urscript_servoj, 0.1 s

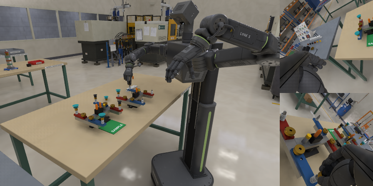R joints 88 83 -102 129 102 -44 -34, 380 -222 118, 3 4 -100, 35 94 5, 8, tips 12 28 104, 20 48 105, 4 49 105, -9 36 47, -18 35 43. L joints 68 122 -44 119 111 -70 5, 317 471 350, 0 0 -100, -100 0 0, 81, tips 13 10 103, 18 -89 104, 3 -89 105, -11 -90 102, -24 -88 86. Torso joints 745. Base. Camera 603 1023 521, -22 -91 -36, -97 24 0
servoj([1.5388, 1.4555, -1.7774, 2.2494, 1.7759, -0.7612, -0.5913]) # right
rq_move(229) # right
set_thumb([0.012, 0.028, 0.104]) # right
set_index([0.020, 0.048, 0.105]) # right
set_middle([0.004, 0.049, 0.105]) # right
set_ring([-0.009, 0.036, 0.047]) # right
set_little([-0.018, 0.035, 0.043]) # right
servoj([1.1801, 2.1305, -0.7646, 2.0699, 1.9368, -1.2257, 0.0882]) # left
rq_move(0) # left
set_thumb([0.013, 0.010, 0.103]) # left
set_index([0.018, -0.089, 0.104]) # left
set_middle([0.003, -0.089, 0.105]) # left
set_ring([-0.011, -0.090, 0.102]) # left
set_little([-0.024, -0.088, 0.086]) # left
set_torso([0.745])
set_base([0.000, 0.000, 0.0000])

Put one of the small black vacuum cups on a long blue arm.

servoj([1.5222, 1.4475, -1.7863, 2.2410, 1.7629, -0.7413, -0.5973]) # right
rq_move(255) # right
set_thumb([0.014, 0.041, 0.100]) # right
set_index([0.018, 0.040, 0.103]) # right
set_middle([0.005, 0.045, 0.103]) # right
set_base([0.000, 0.000, 0.0004])
